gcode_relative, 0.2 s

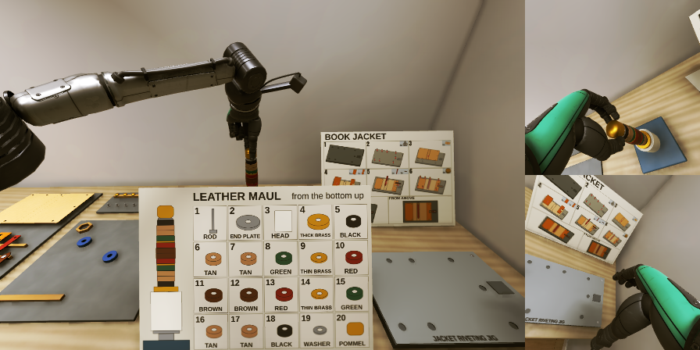R 379 -425 251, 0 0 -100, 97 -26 0, 96, tips 15 -12 123, 21 106 124, 4 106 125, -13 107 122, -28 104 102. L 644 71 258, 0 0 -100, -98 -21 0, 28, tips 16 -25 124, 24 -68 125, 6 -68 125, -10 -42 56, -22 -41 51. Base. Camera 159 6 463, 87 6 -49, 7 -100 -1

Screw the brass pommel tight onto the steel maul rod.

T2 G91 G1 X-0.2 Y0.4 Z0.4 A0.0 B-0.2 C21.1 S27.9
